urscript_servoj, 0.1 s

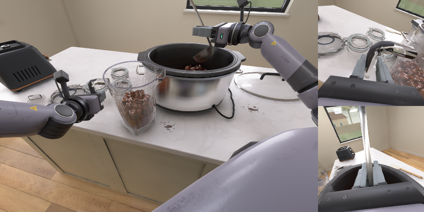R joints 26 69 -2 90 -72 36 -34, 574 -465 292, 92 38 -8, 38 -92 -3, 16. L joints 115 1 -137 93 9 -37 -42, 588 -52 130, 79 -48 -38, -49 -87 8, 29. Torso joints 422. Camera 131 -42 439, 65 -37 -67, -50 -87 0
servoj([0.4588, 1.1974, -0.0395, 1.5649, -1.2524, 0.6246, -0.5941]) # right
rq_move(213) # right
servoj([1.9993, 0.0215, -2.3954, 1.6237, 0.1641, -0.6471, -0.7366]) # left
rq_move(176) # left
set_torso([0.422])

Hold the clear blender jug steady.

servoj([0.5147, 1.3163, -0.2170, 1.6297, -1.4814, 0.5316, -0.2463]) # right
rq_move(255) # right
servoj([1.9945, 0.0306, -2.3936, 1.6222, 0.1503, -0.6390, -0.7335]) # left
rq_move(255) # left
